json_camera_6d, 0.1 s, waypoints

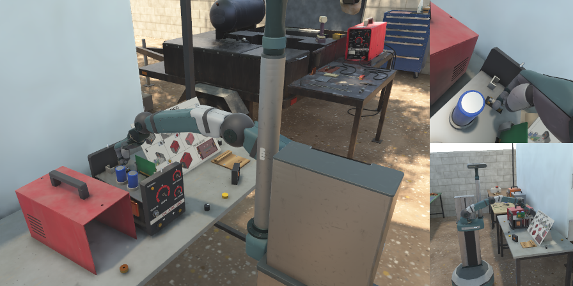R -347 94 1267, -6 93 37, -76 -28 58, 0, tips 9 60 116, 21 31 114, 6 47 62. Base. Camera 816, -2 -89 -46
{"arm": {"position": [-0.347, 0.094, 1.267], "rotation": [-0.643, 0.244, -0.726, -0.763, -0.284, 0.581], "gripper": 0.000, "thumb": [0.009, 0.060, 0.116], "index": [0.021, 0.031, 0.114], "middle": [0.006, 0.047, 0.062]}, "base": [0.000, 0.000, 0.000]}

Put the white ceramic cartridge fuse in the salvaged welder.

{"arm": {"position": [-0.347, 0.094, 1.268], "rotation": [-0.640, 0.243, -0.729, -0.765, -0.285, 0.577], "gripper": 0.000, "thumb": [0.021, 0.086, 0.096], "index": [0.026, 0.012, 0.097], "middle": [0.007, 0.045, 0.063]}, "base": [0.000, 0.000, 0.001]}
